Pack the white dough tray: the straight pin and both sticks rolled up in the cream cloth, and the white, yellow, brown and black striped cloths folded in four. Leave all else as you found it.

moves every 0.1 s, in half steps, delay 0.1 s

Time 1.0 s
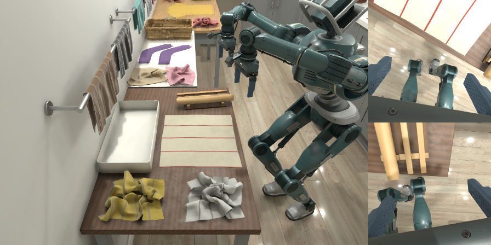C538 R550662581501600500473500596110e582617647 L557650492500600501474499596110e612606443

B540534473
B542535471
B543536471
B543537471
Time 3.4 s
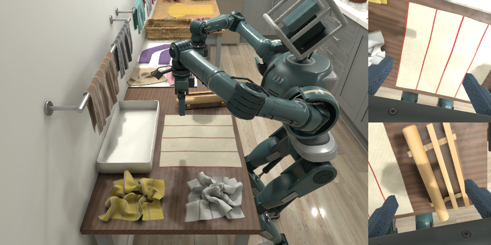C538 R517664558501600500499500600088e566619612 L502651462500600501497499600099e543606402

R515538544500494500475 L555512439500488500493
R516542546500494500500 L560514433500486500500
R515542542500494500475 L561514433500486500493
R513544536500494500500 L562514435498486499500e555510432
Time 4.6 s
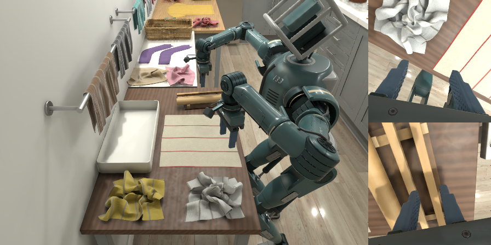C538 R523695575500600499489501599031e582635622 L542661422500600500468500595063e581623362

R501526504500498500500 L534508473500494498500
R500514502 L517504485
hold
R500500500 L500500500
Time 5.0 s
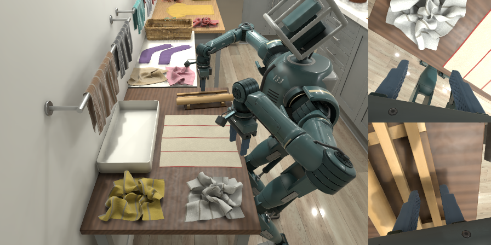C538 R523698576500600500488501599031e583636622 L545661419500600500466500594063e586626359

hold
R500500500
R500508500
R500516500
R500526498
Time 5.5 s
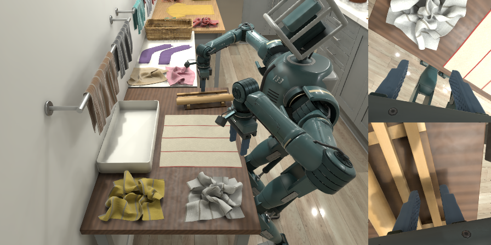C538 R523700576500600500488500599031e583636622 L545661419500600500466500594063e586626360

R500530498e493500498
R500526500e495494497
R500516500e498496499
R500506500e498502500 Le504494501
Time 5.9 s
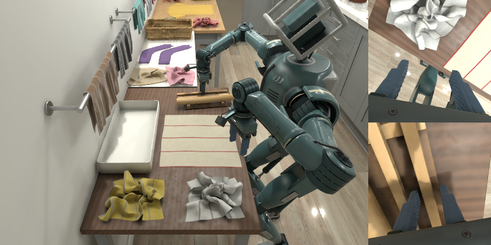C538 R523705576500600500488500599031e582636622 L545661419500600500466500594063e586627360

R500502500
hold
R500500500500500500494
hold
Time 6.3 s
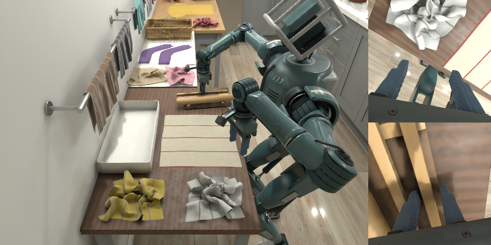C538 R523705576500600500488500599029e582636622 L545661419500600500466500594063e587625360

hold
R500500500500500500494
hold
R500500500500500500494
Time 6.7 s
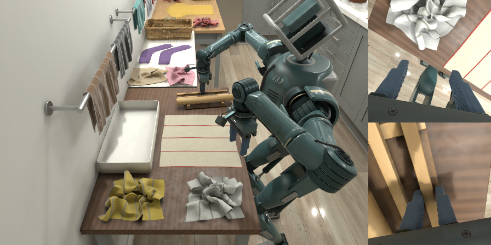C538 R523705576500600500488500599019e582636622 L545661419500600500466500594063e587625360

hold
R500500500500500500494
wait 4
R500478498
R500454498
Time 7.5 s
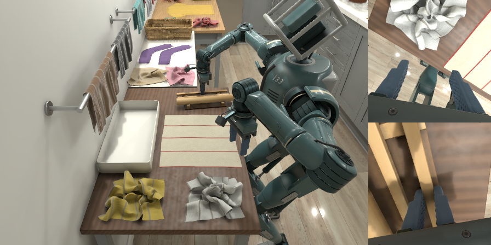C538 R523703576500600500488500599015e582636622 L545661419500600500466500594063e587625360

R499432496500502500500
R500424492500506500500
R499440482500518500500
R497466472500530500500
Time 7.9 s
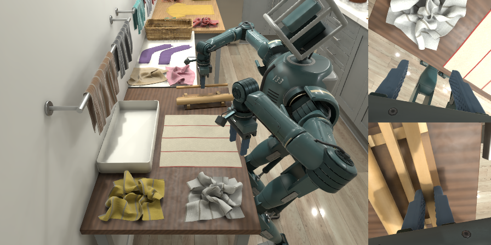C538 R523689574500600500494500600015e582633622 L545661419500600500466500594063e587625360

R492480461500536500500
R489484449500536500500
R486484437500536500500
R486486429500536500500e445468471
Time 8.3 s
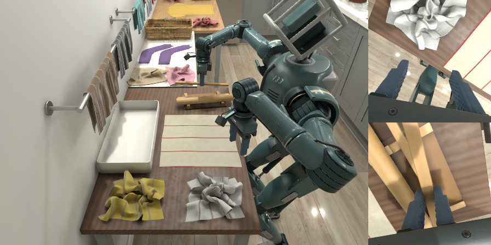C538 R522686565500600500518500598015e573629618 L545661419500600500466500594063e587625360

R485490423498538500500
R482490420498538500500
R481492418498538499500
R484494420500536498500
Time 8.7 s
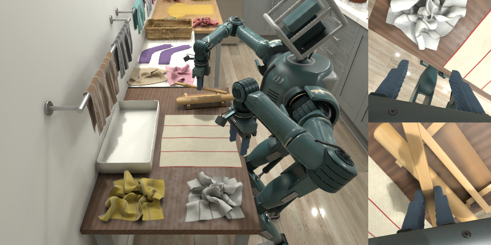C538 R518683548500600500544500590015e560623609 L545661419500600500466500594063e587625360

R482496422500536500500e445476446
R481498424499538502500e451474444
R481500426498538500500
R481502426498538500500
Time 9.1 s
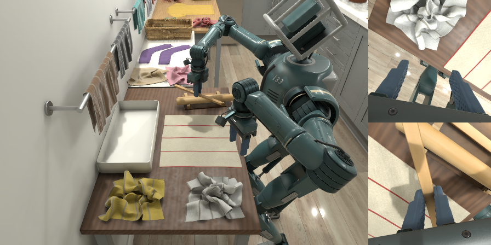C538 R514683531500600500567500574015e548618596 L545661419500600500466500594063e587625360

R480506422500538500500
R478508419500536500500
R477512417498536500500
R477514417498538500500
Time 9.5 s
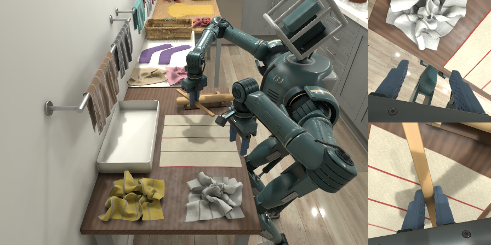C538 R510684515501600500585499553015e538618581 L545661419500600500466500594063e587625360

R478518419500538500500e467498420
R478522423500538500500
R479524431499536502500
R483526440499536502500
